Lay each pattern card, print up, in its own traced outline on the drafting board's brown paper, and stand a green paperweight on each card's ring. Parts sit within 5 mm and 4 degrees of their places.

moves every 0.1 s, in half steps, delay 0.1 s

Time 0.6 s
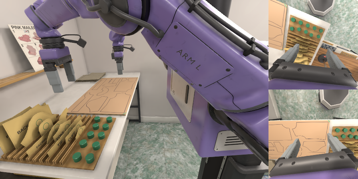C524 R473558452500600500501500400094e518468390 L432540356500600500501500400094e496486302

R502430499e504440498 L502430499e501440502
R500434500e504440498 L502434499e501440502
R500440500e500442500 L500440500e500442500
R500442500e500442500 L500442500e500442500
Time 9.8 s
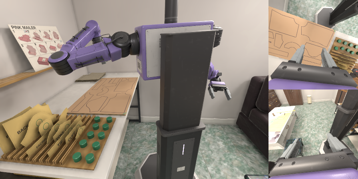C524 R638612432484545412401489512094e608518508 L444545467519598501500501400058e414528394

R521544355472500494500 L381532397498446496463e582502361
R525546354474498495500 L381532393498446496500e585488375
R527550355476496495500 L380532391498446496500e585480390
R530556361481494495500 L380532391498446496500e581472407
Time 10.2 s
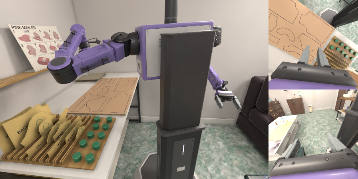C524 R641618411484531406401493514094e613538503 L428550453521598506527501404021e425530373

R532564366485492495500 L378532392500446496500e576478422
R532576372492488497500 L380532391501446497500e565492443
R532590381499486498500 L379532389501446497500e554508458
R526606394507484501500 L381534388501446497500e543522474
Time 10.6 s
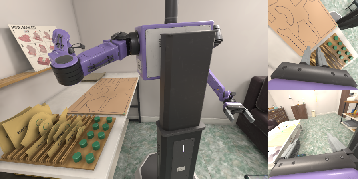C524 R645628390488522403401496512094e616557492 L410555437522597513552500415021e437527360

R520622412512484504500 L383534388503444497500e533526485
R510636433519484505500 L383534388503446497500e524524490
R499648455525484507500 L385534387503444497500e514526498
R485654480530484509500 L385534387503446497500e504522505
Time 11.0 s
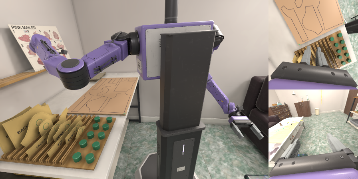C524 R649645375495526403400495503094e618571477 L393559421519596521574500433021e443530357

R474656500534486510500 L387534386503446497500e494522511
R459652521537488511500 L389536385504446498500e487520516
R450648536539490512500 L389536387504448498500e479518522
R439640551539492512500 L399540394504450500500e474520526
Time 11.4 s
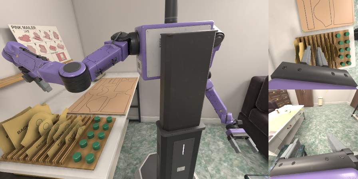C524 R646668373501540408401490495094e616579464 L376564405515595528590499456021e442534358

R432634562539492512500 L407544404504454500500e470522532
R424624574539494512500 L428548424503464501500
R419616583539496512500 L451546449500476500500
R420600584536498514500 L473538470
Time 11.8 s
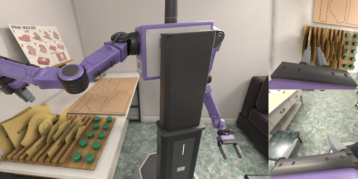C524 R637689381502557418402486488094e613582456 L361571390508594533598499478021e438536362

R425586582533500512500 L488522486498494501500
R439566568526500511500
R452550556522500506500
R466532538515500505500
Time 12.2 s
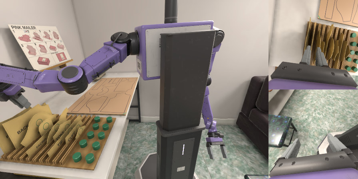C524 R625703393498571429403482484094e610584451 L358575386506594534599499484021e437538364

hold
hold
hold
hold
